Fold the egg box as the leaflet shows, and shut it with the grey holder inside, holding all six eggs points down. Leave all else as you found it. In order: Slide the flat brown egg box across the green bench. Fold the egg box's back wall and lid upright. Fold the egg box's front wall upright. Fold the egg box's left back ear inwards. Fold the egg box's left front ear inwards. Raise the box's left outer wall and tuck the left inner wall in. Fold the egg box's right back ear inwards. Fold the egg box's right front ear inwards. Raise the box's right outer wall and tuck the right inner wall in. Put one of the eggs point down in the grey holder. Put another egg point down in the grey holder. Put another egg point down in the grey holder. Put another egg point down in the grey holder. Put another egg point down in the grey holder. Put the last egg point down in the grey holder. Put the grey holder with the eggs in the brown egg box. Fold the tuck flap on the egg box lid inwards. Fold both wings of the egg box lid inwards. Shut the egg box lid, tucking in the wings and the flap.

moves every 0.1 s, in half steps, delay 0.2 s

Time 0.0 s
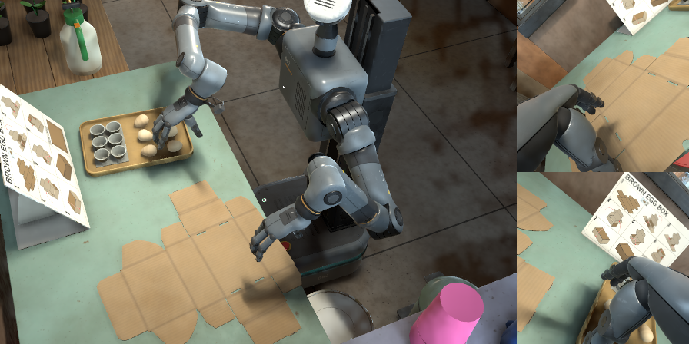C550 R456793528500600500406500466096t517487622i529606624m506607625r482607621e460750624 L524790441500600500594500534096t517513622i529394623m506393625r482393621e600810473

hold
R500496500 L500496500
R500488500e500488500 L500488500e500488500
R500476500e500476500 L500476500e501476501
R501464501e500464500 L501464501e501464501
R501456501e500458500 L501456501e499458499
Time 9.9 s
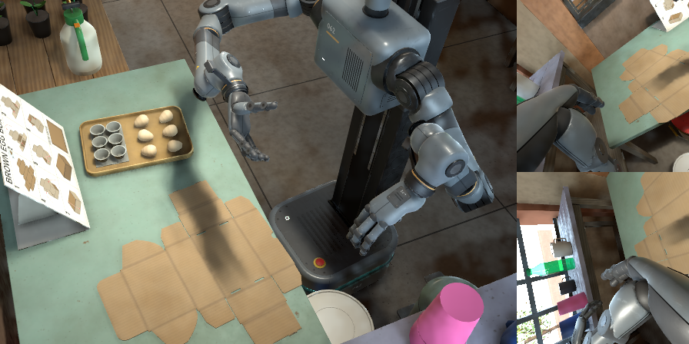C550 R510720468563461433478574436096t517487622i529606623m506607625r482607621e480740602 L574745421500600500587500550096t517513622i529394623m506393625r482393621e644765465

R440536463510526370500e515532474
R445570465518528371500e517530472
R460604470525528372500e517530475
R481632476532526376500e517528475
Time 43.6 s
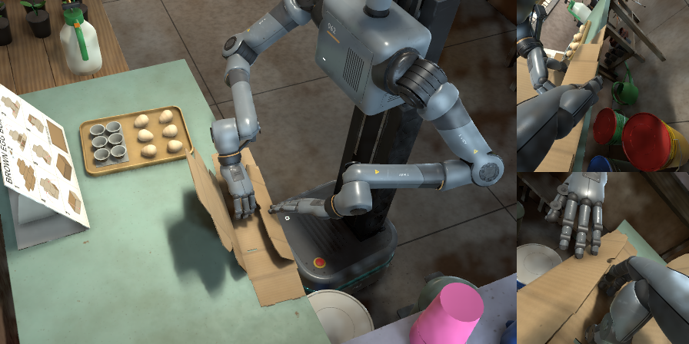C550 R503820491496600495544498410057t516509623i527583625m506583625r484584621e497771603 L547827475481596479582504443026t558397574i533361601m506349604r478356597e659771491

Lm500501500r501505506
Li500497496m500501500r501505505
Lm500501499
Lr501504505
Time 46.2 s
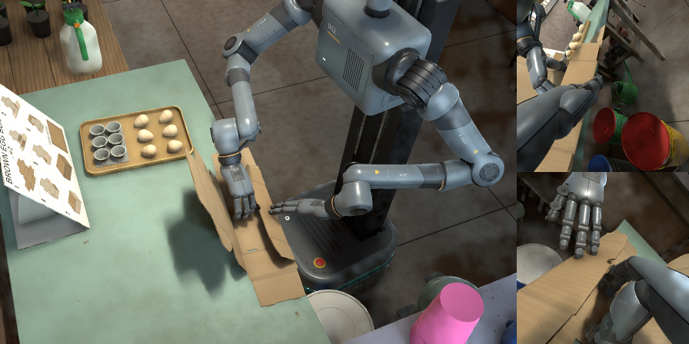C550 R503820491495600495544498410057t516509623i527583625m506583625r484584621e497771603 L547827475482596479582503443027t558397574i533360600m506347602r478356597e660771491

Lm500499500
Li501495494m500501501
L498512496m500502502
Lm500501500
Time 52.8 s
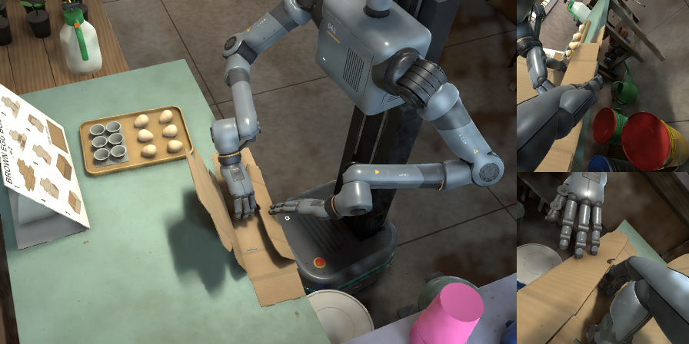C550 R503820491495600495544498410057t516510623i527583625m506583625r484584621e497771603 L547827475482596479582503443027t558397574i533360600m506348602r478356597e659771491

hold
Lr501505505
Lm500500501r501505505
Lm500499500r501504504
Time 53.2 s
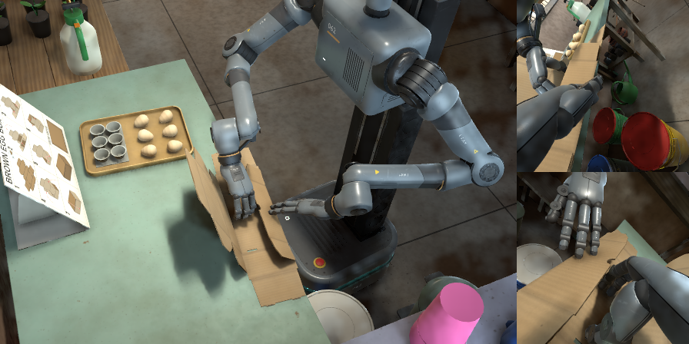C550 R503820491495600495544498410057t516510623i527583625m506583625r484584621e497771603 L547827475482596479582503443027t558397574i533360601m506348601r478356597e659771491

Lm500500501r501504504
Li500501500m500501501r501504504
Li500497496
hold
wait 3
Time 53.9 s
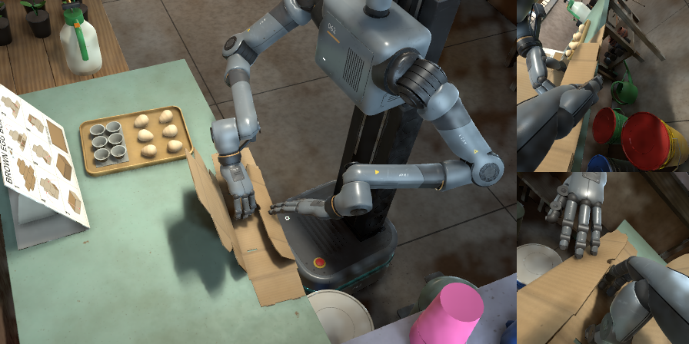C550 R503820491496600495544498410057t516510623i527583625m506583625r484584621e497771603 L547827475482596479582503443027t558397574i533360600m506347601r478356597e659771491

Li500501500r501504505
Li500497496
hold
Lr501505505
Lm500501502
hold
Li500501500
L498506496505500494500i500497496m499500500
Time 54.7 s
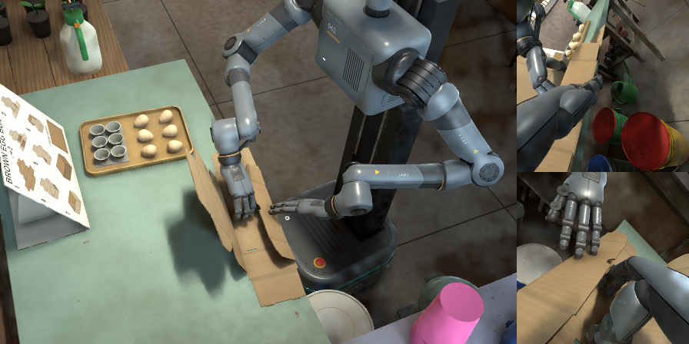C550 R503820491496600495544498410057t516510623i527583625m506583625r484584621e497771603 L547827475482596479582503443027t558397574i533360600m506347601r478356597e659771491

L498490496518506497500
L503476497528510501500r501504505
L513474501534512498500e500482470
L526486507535512496500i500501500
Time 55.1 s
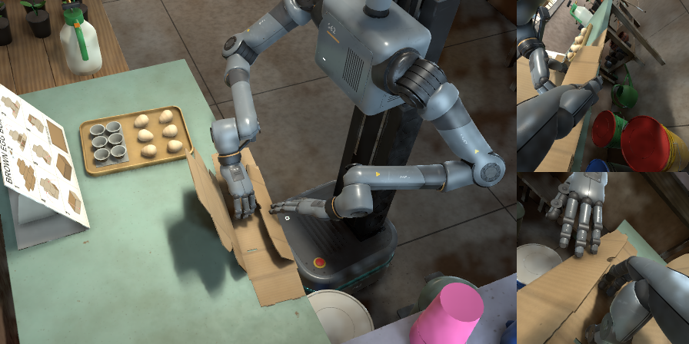C550 R503820491496600495544498410057t516510623i527583625m506583625r484584621e497771603 L547826475480597485581507442027t558397574i533361601m506347602r478358600e660769488

L541500514534514501500r500498498
L552514514530510508500i500497496
L558526506526504515500r500496496
L561528485518496516500r500497496
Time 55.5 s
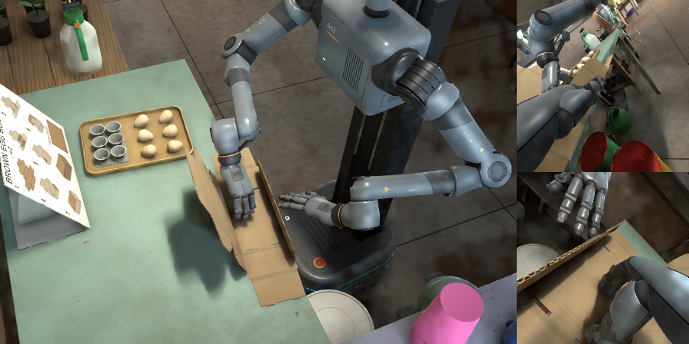C550 R503820491496600496544498410057t516510623i527583625m506583625r484584621e497771603 L553822478479597511575523438026t558397574i533362603m506347602r479360602e661766485

L565516451512492511500
L559506421506492505500
L545504404504496504500i500501500r500499499
L530504396503502503500i500497496
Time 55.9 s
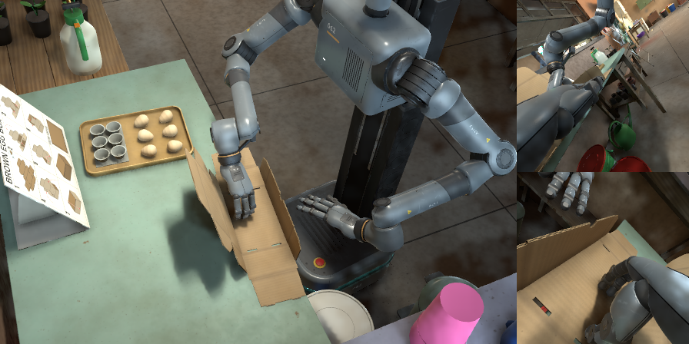C550 R503820491496600495544498410057t516510623i527583625m506583625r484584621e497771603 L568826473468592524573540444027t558397574i533360600m506347602r478356598e667764494

L520506392503506503500
L512508393503508503500
L504506396503506503500
L480500408503502503500
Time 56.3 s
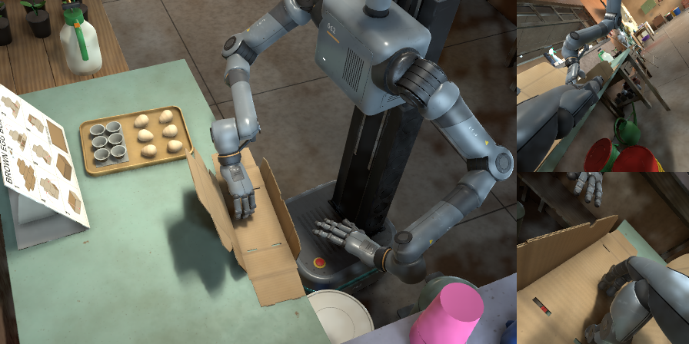C550 R503820491496600495544498410057t516509623i527583625m506583625r484584621e497771603 L574827454465590526571543444027t558397574i533361601m506347602r478356597e662766487

L444492427503498503500i500501500
L417486440503494503500i500497496e434508447
L407482445503492503500
L406482446503492503500
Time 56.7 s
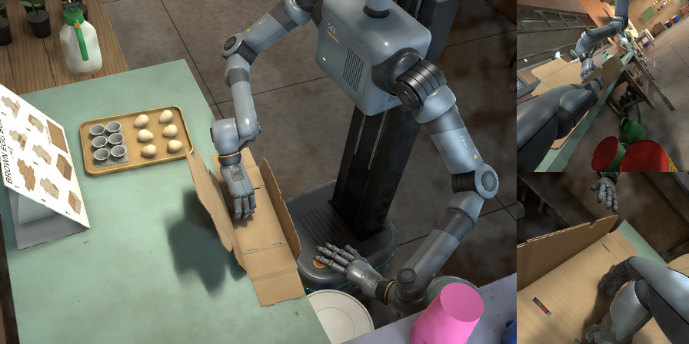C550 R503820491496600495544498410057t516509623i527583625m506583625r484584621e497771603 L567825433463588530568548445026t558397574i533362602m506347602r478356597e645770470

L406484446503492503500
L424486457502494504500
L459494477i500501500
Li500497496
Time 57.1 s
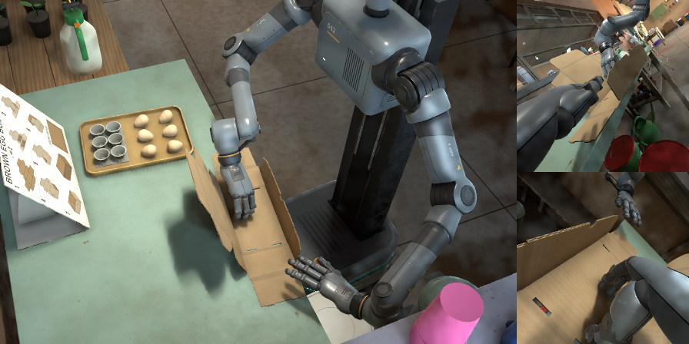C550 R503820491496600495544498410057t516509623i527583625m506583625r484584621e497771603 L550822422459586530570550450027t558397574i533360600m506347602r478356597e632771463

L500502500
hold
hold
Li500501500
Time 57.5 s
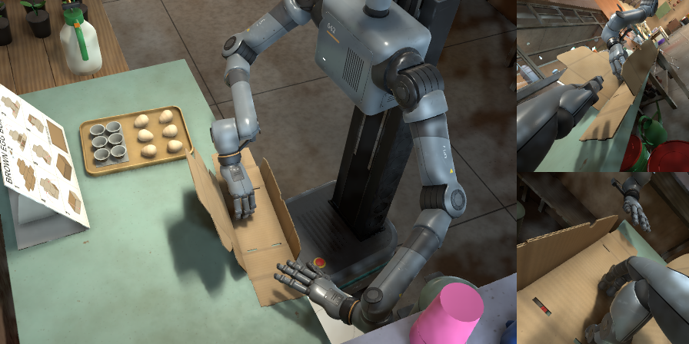C550 R503820491496600496544498410057t516509623i527583625m506583625r484584621e497771603 L545820419458586529570551450027t558397574i533361601m506347602r478356597e627771461

L499504499
Li500497496
hold
hold
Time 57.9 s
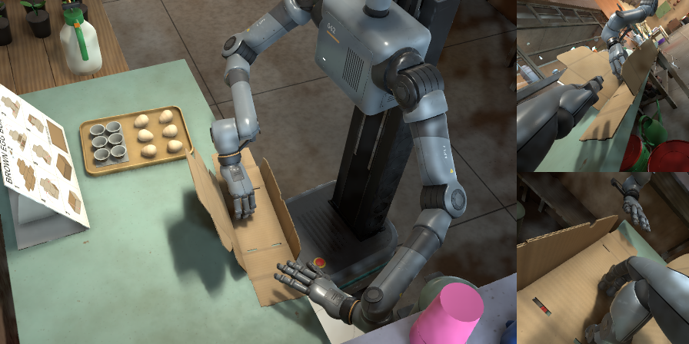C550 R503820491496600496544498410057t516509623i527583625m506583625r484584621e497771603 L545821419458586529570551451026t558397574i533363603m506347602r478356597e628771461

L489498506506490487500
L480496514513482477500
L476494519513478474500
L476494519513478474500i500501500
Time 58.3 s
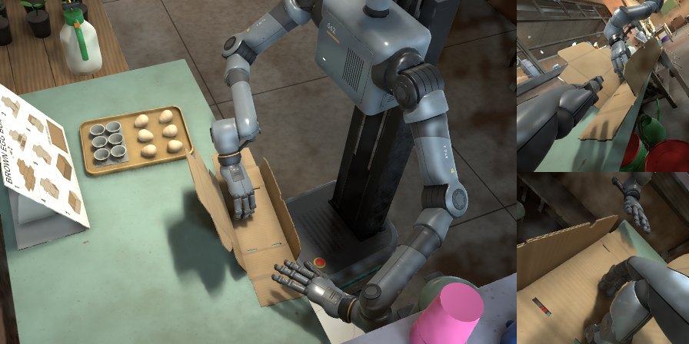C550 R503820491496600496544498410057t516509623i527583625m506583625r484584621e497771603 L544820420462587530576548456027t558397574i533360600m506347602r478356597e628771462

L477496517513480474500i500497496e518486495
L477494517513480474500
L477496517513478474500
L477496517513478474500
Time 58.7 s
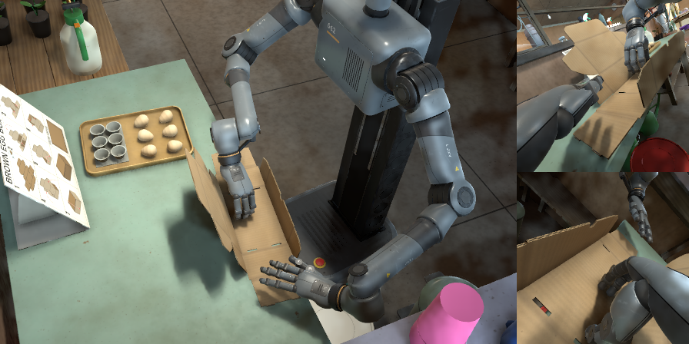C550 R503820491496600496544498410057t516509623i527583625m506583625r484584621e497771603 L540819424475591533590535473026t558397574i533361602m506347602r478356597e632769462

L475496516514478472500
L475496516515478474500i500501500
R500520506 L478500516513480477500i500497496
R502516504 L481508515511484478500
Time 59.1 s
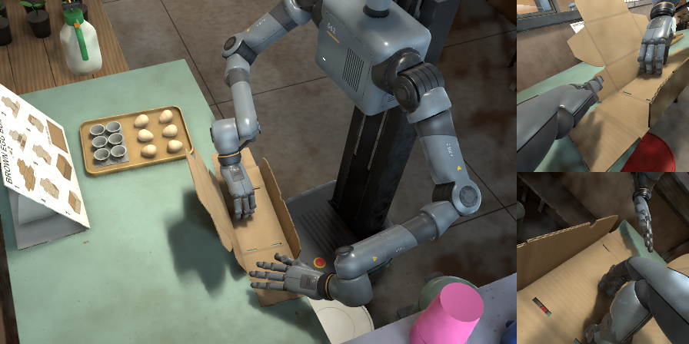C550 R503820491496600496544498410057t516509623i527583625m506583625r484584621e497771603 L535818428487591539598517492027t558397574i533360600m506347602r478356597e634766460

R502504504 L486528509506490484500
R502492504 L495544506
R500490503 L505540507500502500500
Rt500499501m500501500 L510524506500504500500i500501500
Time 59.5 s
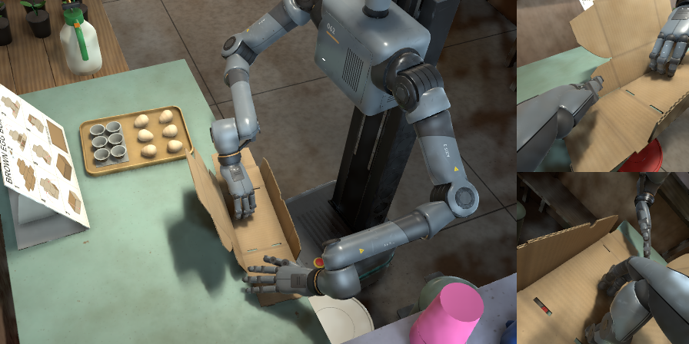C550 R503820492496600496544498410056t516510623i527583625m506583625r484584621e497771603 L532822431496590544600504503027t558397574i533360600m506347602r478356597e632765457

L519512509500504500500i500497496
Rt500499500 L529508510500504500500
L533504505500504497500
L533502502500504497500r500504504
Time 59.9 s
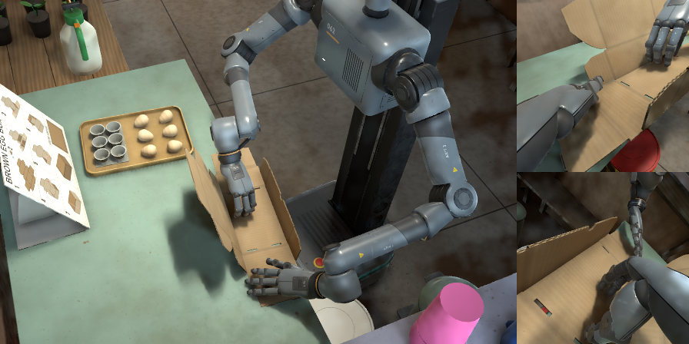C550 R503818492496600496544498410057t516510624i527583625m506583625r484584621e497770603 L536826433496590543600505500027t558397574i533361601m506347602r478353593e633766460

L528502501i500501500r501504505
L521498500r501505506
R500500497501498501500 L510480498r501504505
R499500492503498503500 L504462496501498499500i501495494r501505505
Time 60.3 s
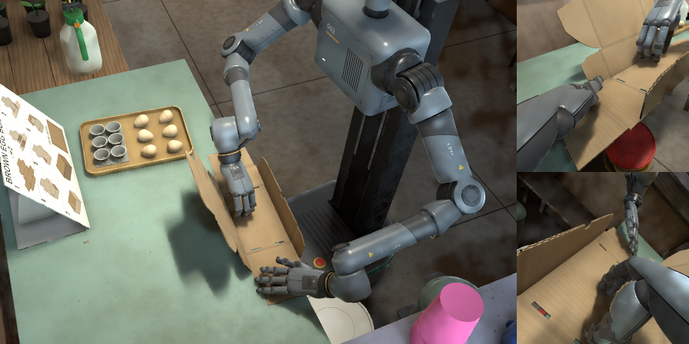C550 R503818492496600496545498410057t516510623i527583625m506584625r484584621e497770603 L541826433497590543600504498026t558397574i533361602m506347602r478354594e637765460

R499500492503498503500 L511460496499502504500r500501501
R500502494504496501500 L524472500496508510500r500499498
R501502496 L538488502491516516500r500497497e531492514
R501506499 L551502503487522523500e534500522
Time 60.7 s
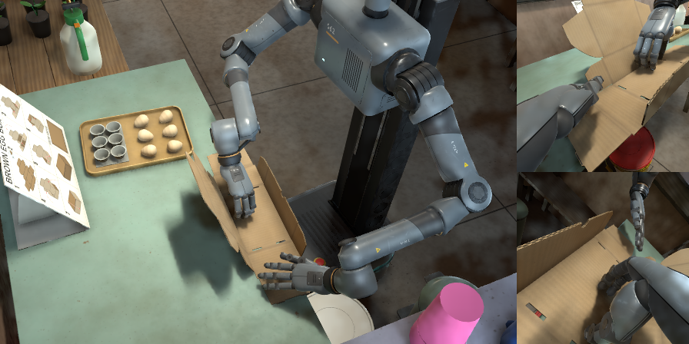C550 R503819491495600498546501411057t516510623i527583625m506584625r484584621e496770601 L543819432495590542600506497027t558397574i533361601m506347602r478358599e640763460

R501508501 L555510504487524526500e533506529
R500508500 L557514505489522525500i500501500
R500508500 L557514505487524523500i500497496
R499512501i500501499 L558514503487524523500
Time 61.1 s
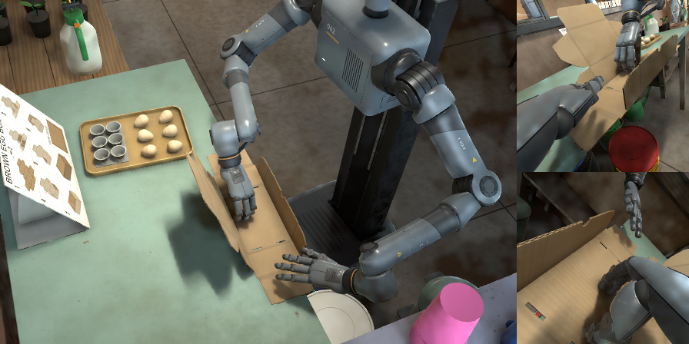C550 R503819490495600499547502412057t517510623i527583625m506584625r484584621e496770600 L554820433486592536595522480027t558397574i533360600m506347602r478356597e647762465

R499514501 L555514504489524525500
R499516501i500502500 L555514504489524525500
R499518501 L554514502487524523500
R497520503i500503501 L553516507489522522500i500501500
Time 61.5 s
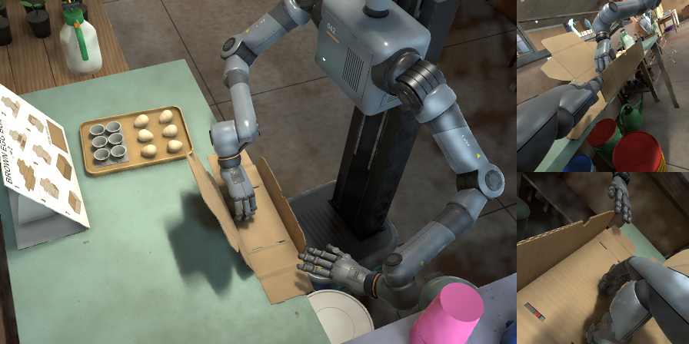C550 R503820490495600498547500412057t517510623i527582624m506584625r484584621e497770600 L566822434475592531584537461027t558397574i533360600m506347602r478356597e652765472

R497522503 L537512527491516516500i500497496
L520508555493508507500
Ri500505501 L502504582494500500500e549488554
L490502598496494496500e552482559
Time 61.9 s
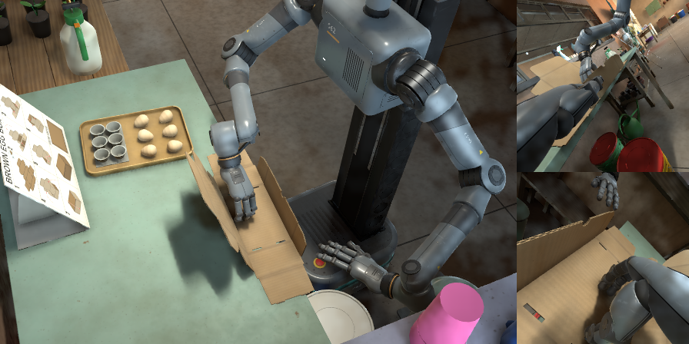C550 R503820490496600497547499412057t516509623i527581624m506584625r484584621e497770600 L575825439465590527572544446026t558397574i533361601m506347602r478356597e655767477

Rt501501500i501506501 L488500604498492496500i500501500
L487498596498494496500
Ri501506501 L491500559i500497496
Ri501507501 L495500517
